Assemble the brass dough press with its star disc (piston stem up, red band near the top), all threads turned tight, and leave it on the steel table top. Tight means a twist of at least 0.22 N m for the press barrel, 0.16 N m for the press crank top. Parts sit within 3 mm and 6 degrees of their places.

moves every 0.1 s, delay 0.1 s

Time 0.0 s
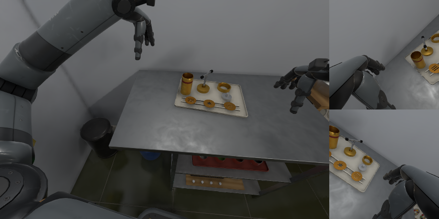C547 R598572330500600501525499597096t517487622i529606624m506607625r482607621e628542226 L482549368500600500475500403096t517513622i529394623m506393625r482393621e407552311 E514547

hold
B501500504
B504500515
B508500530
R498500502 L498501502 B511500545
L497501502 B514501557
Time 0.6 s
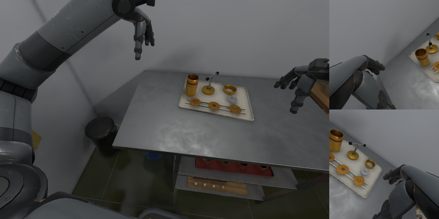C547 R598571330500600501525499597096t517487622i529606624m506607625r482607621e627542224 L482549368500600500475500403096t517513622i529394623m506393625r482393621e408552313 E514547

R498500502 B516501566
L498500500 B518501571
B519501573
B519501574
R499500500 B518501571
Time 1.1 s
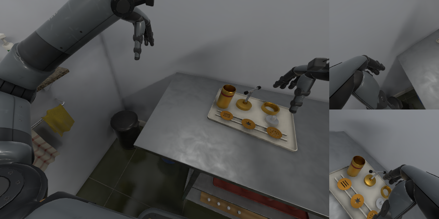C547 R598572331500600501525499597096t517487622i529606624m506607625r482607621e628542222 L482549368500600500475500403096t517513622i529394623m506393625r482393621e409552313 E514547

B516501564
B514501555
B511501542
R501500498 B508501528
R502500498 L502499499 B504500512
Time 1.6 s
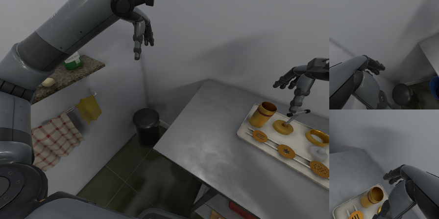C547 R598572330500600500525500597096t517487622i529606623m506607625r482607621e628542225 L482550368501600500475500403096t517513622i529394623m506393625r482393621e408552311 E514547

L503499498
R502499498
L501499499
hold
hold
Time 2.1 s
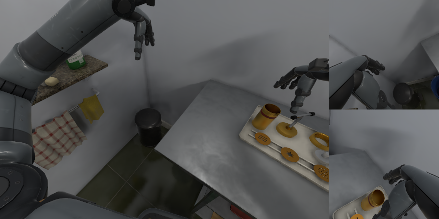C547 R598571330500600501525499597096t517487622i529606623m506607625r482607621e628542227 L482549368500600500475500403096t517513622i529394623m506393625r482393621e407552312 E514547

hold
hold
hold
E489499
E463496
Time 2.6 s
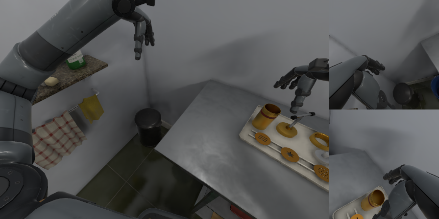C547 R598571330500600501525499597096t517487622i529606623m506607625r482607621e628542227 L482549368500600500475500403096t517513622i529394623m506393625r482393621e407552311 E514547

E429493
E398489
E379487
E376487
E389488
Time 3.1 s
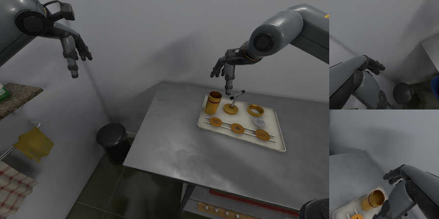C545 R545572362500600501480499598096t517487622i529606623m506607625r482607621e617543281 L425550347500600500519500402096t517513622i529394623m506393625r482393621e381553263 E489544

E418491
E453495
hold
hold
hold
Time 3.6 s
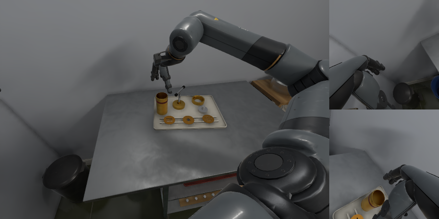C543 R497573369500600500448499585096t517487622i529606623m506607625r482607621e592544318 L389551313500600500552500414096t517513622i529394623m506393625r482393621e377553219 E468542

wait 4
Rr500495501
Rr502473499
Rr505441478
Rr504441453
Rr502464448
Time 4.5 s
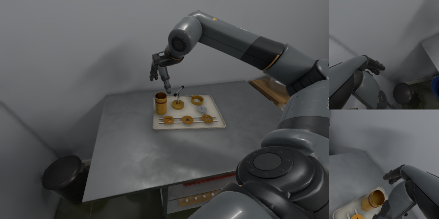C542 R496573369500600500448499585096t517487622i529606623m506607625r485577619e591544318 L389551312500600500552500415096t517513622i529394623m506393625r482393621e377553219 E468542

Rr500490466
Rr500501489
Rr500500497
R501498500t500504501i500496501m500496500
R503492500t500510502i499491501m500490500
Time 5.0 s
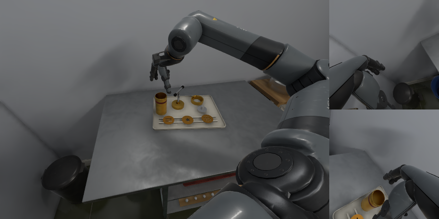C542 R496573369500600500448499585096t517487622i529606623m506607625r487541568e591544318 L389551312500600500552500415096t517513622i529394623m506393625r482393621e377553219 E468542

R509494499t500511502i499489501m500488500
R519508498500501500500t500512501i499488500m500488500
R529524498500502500500t500504500i500495500m500495500
R535534497500502500500t500502500i500496500m500495500
R538538497500502500500t500502500
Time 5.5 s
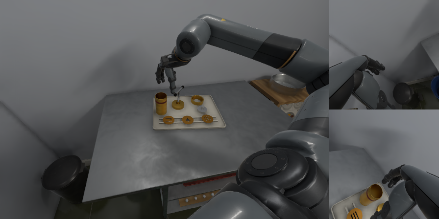C543 R504576369500600500449500586074t517501624i528591625m506593625r487540567e597536310 L389551312500600500552500415096t517513622i529394623m506393625r482393621e377553219 E468542

R538539497500502500500t500507500i500496500m500496500r500500499e498454463
R537539498500503500500t500499500i500499500m500499500
R536541498t500502500i500498500m500498500
R532544498500502500500t500499500i500501500m500501500
R521542498
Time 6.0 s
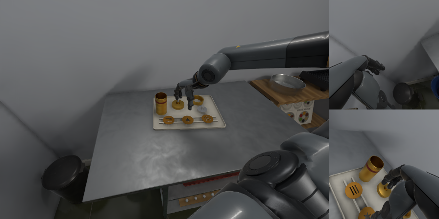C542 R524598367500600500452500588070t517503624i527589625m506589625r487540566e598516293 L389551313500600500552500415096t517513622i529394623m506393625r482393621e377553219 E468542

R511537498m500501500
R505526500
R502516500
hold
R500501500
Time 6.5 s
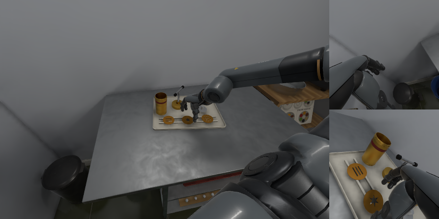C543 R530615367499600500453500588070t517504624i527589625m506590625r487540566e598520297 L389551312500600500552500415096t517513622i529394623m506393625r482393621e377553219 E468542

hold
hold
R499504500
R499507500
R499509499
